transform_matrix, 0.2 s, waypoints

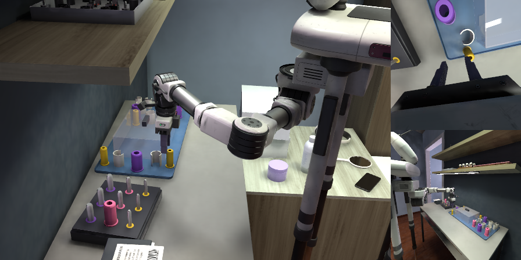R 600 219 887, 1 1 -100, 36 -93 -1, 42. Base. Camera -20 1201 1555, 41 -79 -46, -88 -47 3
matrix: 0.931 0.364 0.009 0.600 0.364 -0.931 0.013 0.219 0.013 -0.009 -1.000 0.887; gripper: 0.042
base: 0.000 0.000 0.000

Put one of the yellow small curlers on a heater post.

matrix: 0.955 0.298 0.004 0.603 0.298 -0.955 0.001 0.182 0.004 0.000 -1.000 0.875
